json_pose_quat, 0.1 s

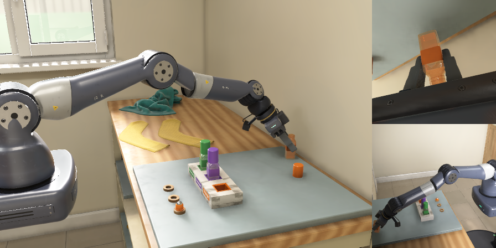R 854 94 64, 58 -26 -78, 41 91 0, 30. Base. Camera 239 -863 497, 25 92 -31, 96 -27 -2
{"arm": {"position": [0.854, 0.094, 0.064], "rotation": [0.327, 0.195, 0.922, -0.069], "gripper": 0.030}, "base": [0.000, 0.000, 0.000]}

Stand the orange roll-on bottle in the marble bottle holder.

{"arm": {"position": [0.854, 0.093, 0.064], "rotation": [0.326, 0.195, 0.922, -0.069], "gripper": 0.000}, "base": [0.000, 0.000, -0.001]}
